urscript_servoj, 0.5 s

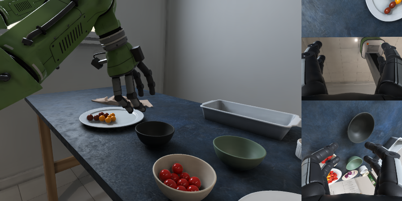R joints -19 2 53 73 120 131 121, 598 -67 1074, 46 -5 -89, 81 44 39, 58, tips 19 -37 147, 18 37 147, -18 37 147, -18 -37 147. L joints 31 18 87 12 106 164 164, 502 448 1134, -2 -2 -100, -3 -100 2, 126, tips 18 74 147, 18 -74 147, -18 -74 147, -18 74 147. Torso joints 779. Camera 299 -437 1189, 65 72 -24, 75 -67 3
servoj([-0.3392, 0.0424, 0.9330, 1.2824, 2.1017, 2.2877, 2.1066]) # right
rq_move(138) # right
set_thumb([0.019, -0.037, 0.147]) # right
set_index([0.018, 0.037, 0.147]) # right
set_middle([-0.018, 0.037, 0.147]) # right
set_ring([-0.018, -0.037, 0.147]) # right
servoj([0.5390, 0.3126, 1.5119, 0.2118, 1.8544, 2.8607, 2.8546]) # left
rq_move(0) # left
set_thumb([0.018, 0.074, 0.147]) # left
set_index([0.018, -0.074, 0.147]) # left
set_middle([-0.018, -0.074, 0.147]) # left
set_ring([-0.018, 0.074, 0.147]) # left
set_torso([0.779])

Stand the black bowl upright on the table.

servoj([-0.3424, 0.0408, 0.9580, 1.2724, 2.0753, 2.3227, 2.0819]) # right
rq_move(136) # right
set_middle([-0.018, 0.038, 0.147]) # right
set_ring([-0.018, -0.038, 0.147]) # right
servoj([0.5389, 0.3117, 1.5124, 0.2126, 1.8546, 2.8607, 2.8548]) # left
